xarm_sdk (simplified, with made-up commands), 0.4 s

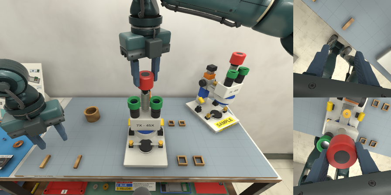R 436 -11 1156, 4 0 -100, 47 -88 2, 46. L 352 265 1002, 0 0 -100, 48 -88 0, 46. Base. Head -2 38. Camera 116 -3 1336, 79 -3 -61, -3 -100 0
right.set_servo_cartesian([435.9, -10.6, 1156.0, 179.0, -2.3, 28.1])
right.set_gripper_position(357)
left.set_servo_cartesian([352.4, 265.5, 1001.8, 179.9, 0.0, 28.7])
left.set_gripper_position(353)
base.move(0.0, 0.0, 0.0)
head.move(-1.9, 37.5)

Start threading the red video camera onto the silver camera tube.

right.set_servo_cartesian([434.8, -10.3, 1147.6, 179.1, -2.2, 28.1])
right.set_gripper_position(259)
left.set_servo_cartesian([352.4, 265.6, 1001.8, 179.9, 0.0, 28.7])
